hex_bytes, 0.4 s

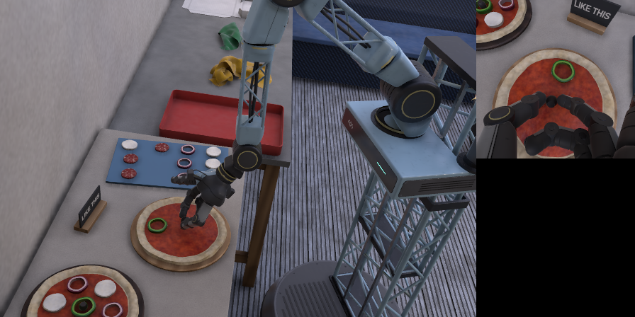R -26 1087 1073, -55 82 -13, -22 0 98, 18, tips 0 -29 176, 30 128 154, 0 12 175, -30 -25 119. Camera 1162, 7 62 78, 99 -12 0

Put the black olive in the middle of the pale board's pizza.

82B824847830491790E56800800800800800800800800800800800800
